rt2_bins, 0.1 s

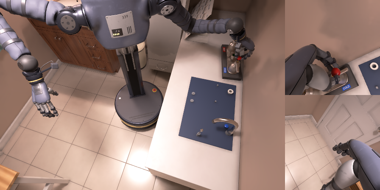R 351 -409 323, 0 0 -100, 100 0 0, 96, tips 15 -12 123, 21 106 124, 4 106 125, -13 107 122, -28 104 102. L 286 618 270, -3 1 -100, -37 -93 0, 15, tips 15 -32 124, 24 -62 126, 6 -62 125, -10 -42 56, -22 -42 51. Base. Camera 800 0 1011, -49 3 -87, 21 97 -8

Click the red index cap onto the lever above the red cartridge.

0 128 128 128 128 128 128 0 128 128 128 128 128 128 128 128 128 128 128 128 128 128 128 113 138 128 128 128 132 255 128 128 128 128 128 128 128 128 128 128 128 128 128 128 128 128 128 128
